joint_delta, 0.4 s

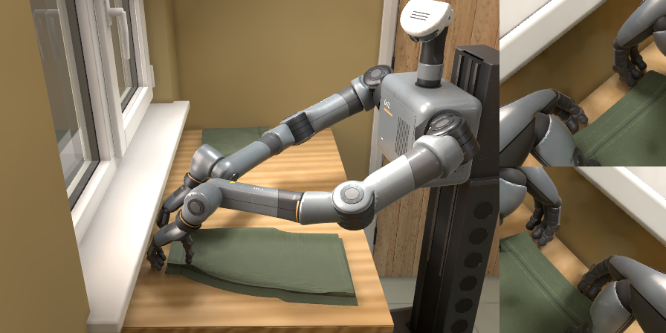R joints 61 17 -51 58 35 -64 48, 740 -18 27, -7 6 -100, 100 5 -7, 54, tips 16 11 123, 27 82 124, 6 82 124, -16 83 121. L joints 62 29 -51 56 58 -56 19, 764 121 32, -8 -5 -100, -95 30 6, 54, tips 17 -11 123, 27 -82 124, 6 -82 124, -16 -82 121. Torso joints 593. Base. Camera 754 1295 880, -15 -88 -45, -98 17 -2

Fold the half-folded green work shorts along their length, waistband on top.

R494493495488488513514501t500500500i500500500m500500500r500501500 L493494496494492514500501t500501500i500500500m500500500r500500500 B500500500
